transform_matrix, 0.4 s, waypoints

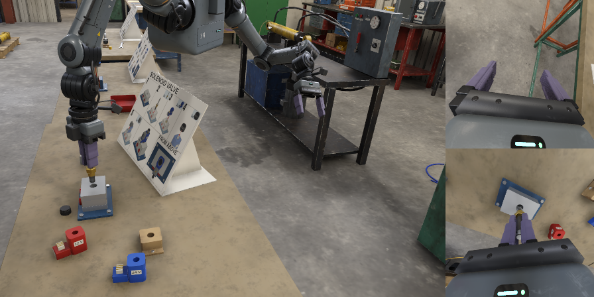R 38 -625 136, 0 0 -100, 97 -23 0, 12. L 487 79 129, 39 -57 -73, -68 -71 19, 94. Base. Camera 688 -1261 619, -34 82 -45, 91 41 5
right matrix: 0.235 0.972 -0.005 0.038 0.972 -0.235 -0.004 -0.625 -0.005 -0.004 -1.000 0.136; gripper: 0.012
left matrix: 0.628 -0.675 0.387 0.487 -0.416 -0.711 -0.567 0.079 0.658 0.195 -0.727 0.129; gripper: 0.094
base: 0.000 0.000 0.000

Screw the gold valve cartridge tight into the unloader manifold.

right matrix: 0.235 0.972 -0.005 0.038 0.972 -0.235 -0.004 -0.625 -0.005 -0.004 -1.000 0.121; gripper: 0.000
base: 0.000 0.000 0.001
